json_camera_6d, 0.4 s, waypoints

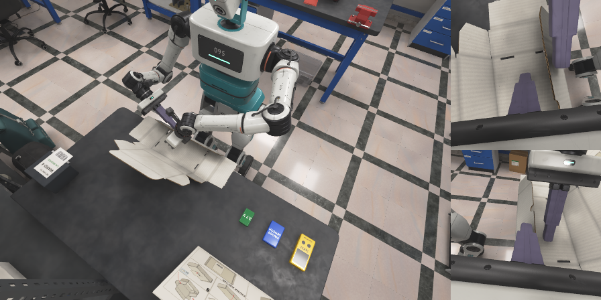R -230 -109 971, 64 72 25, -58 68 -45, 0. L -246 -34 975, -46 24 85, 53 -70 48, 0. Base. Camera 847, 6 -52 -85
{"right": {"position": [-0.230, -0.109, 0.971], "rotation": [0.498, -0.144, -0.855, -0.581, 0.676, -0.452], "gripper": 0.000}, "left": {"position": [-0.246, -0.034, 0.975], "rotation": [-0.711, -0.676, -0.196, 0.530, -0.698, 0.482], "gripper": 0.000}, "base": [0.000, 0.000, 0.000]}

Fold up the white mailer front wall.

{"right": {"position": [-0.229, -0.158, 1.014], "rotation": [0.323, -0.220, -0.920, -0.729, 0.562, -0.390], "gripper": 0.000}, "left": {"position": [-0.245, -0.029, 0.988], "rotation": [-0.715, -0.671, -0.196, 0.532, -0.705, 0.470], "gripper": 0.000}, "base": [0.000, 0.000, 0.000]}
